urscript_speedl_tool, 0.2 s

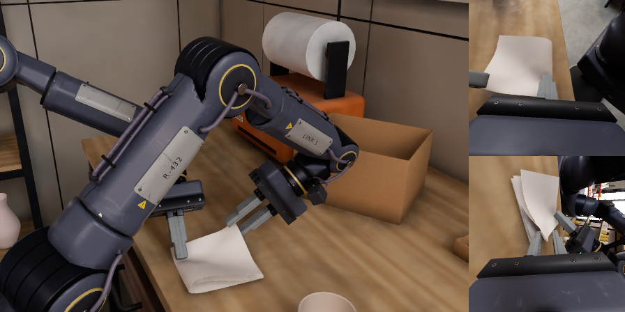R 2 457 742, -79 57 -23, -55 -82 -16, 22. L -96 485 700, 20 74 -64, -96 1 -29, 0. Camera 1383, 0 40 92, 100 0 0

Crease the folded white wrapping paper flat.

speedl(in_tool([0.029, 0.018, -0.087, 0.13, 0.00, 0.00]), a=5) # right
rq_move(204) # right
speedl(in_tool([0.000, 0.000, 0.000, 0.00, 0.00, 0.00]), a=5) # left
rq_move(255) # left
